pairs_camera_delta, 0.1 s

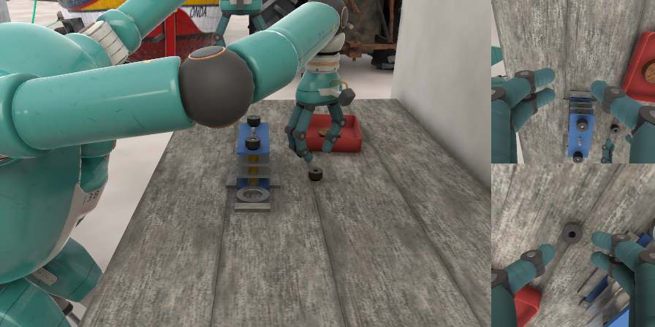R 130 -28 828, 1 91 42, -85 22 -47, 36, tips 0 -27 145, 12 26 147, -12 26 147. L -9 -243 998, 1 91 42, 100 0 -2, 36, tips 0 27 145, 12 -26 146, -12 -26 146. Base. Camera 385, -2 -91 -42

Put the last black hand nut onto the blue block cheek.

R: position x=+3 y=+15 z=+7 rotation rx=+0.0 ry=+0.1 rz=+0.1 grip=-2 thumb thumb_x=+0 thumb_y=+2 thumb_z=+0 index index_x=+0 index_y=-3 index_z=-1 middle middle_x=+0 middle_y=-2 middle_z=-1 | L: position x=+0 y=+0 z=+0 rotation rx=+0.0 ry=+0.1 rz=+0.0 grip=+1 thumb thumb_x=+0 thumb_y=+0 thumb_z=+0 index index_x=+0 index_y=+0 index_z=+0 middle middle_x=+0 middle_y=-1 middle_z=+0
